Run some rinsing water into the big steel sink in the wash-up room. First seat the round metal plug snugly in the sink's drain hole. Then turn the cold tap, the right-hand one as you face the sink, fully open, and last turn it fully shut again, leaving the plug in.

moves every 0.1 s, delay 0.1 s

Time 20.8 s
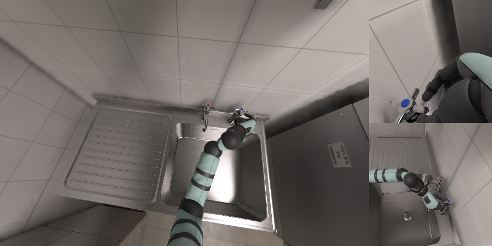C567 R576648323506562578600500492008t515530624i522562625m505544574r489540566l473537560e505642218

R509497500500499500500t500505499i499495499m500500499r500500499
R512496500499494500500t501513496i499491497m500500497r500500497l500501498
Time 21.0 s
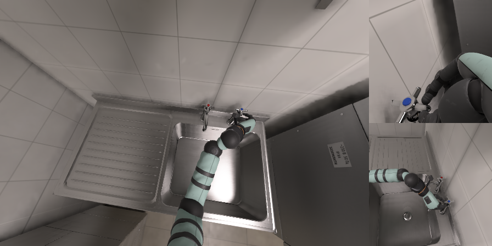C567 R576649324506562578600500492002t515533623i521556623m505544573r489540565l473538558e505642219

R511497501498488500500t501502500i500504501m500500501r500500501l500500501
R512498501498485500500m500500502
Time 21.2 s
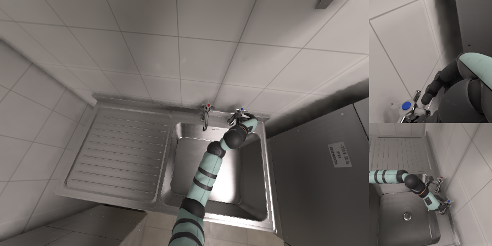C567 R578648324503563578600500496005t513529624i521555623m505544573r489540564l473538558e507642218

R512498502499484500500
R511498503499483499500t503505499
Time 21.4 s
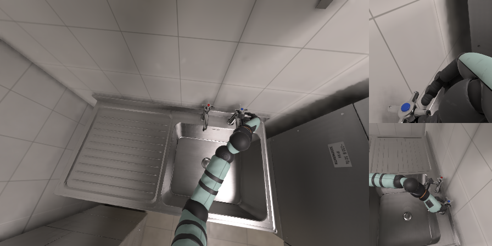C567 R580648324494564576600500507009t513527625i521559624m505543574r489540565l473538559e510642217

R510499503498483499500t504510499
R511498503498484500500t503513498
